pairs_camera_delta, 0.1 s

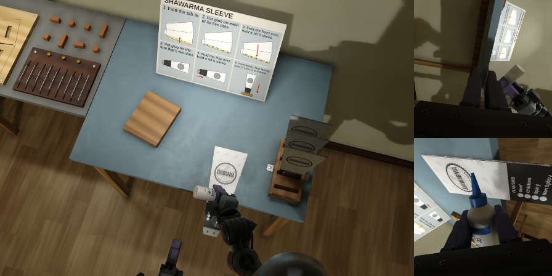R 26 181 1258, -25 -35 90, -32 91 26, 39. L -100 349 1302, 25 -91 33, -1 -35 -94, 13. Base. Camera 2091, 0 -35 -94

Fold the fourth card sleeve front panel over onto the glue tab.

R: position x=-18 y=+31 z=-15 rotation rx=-5.5 ry=-8.3 rz=+14.9 grip=-38 | L: position x=+0 y=+0 z=+0 | base forward=+0 left=+0 turn_left=+0.0
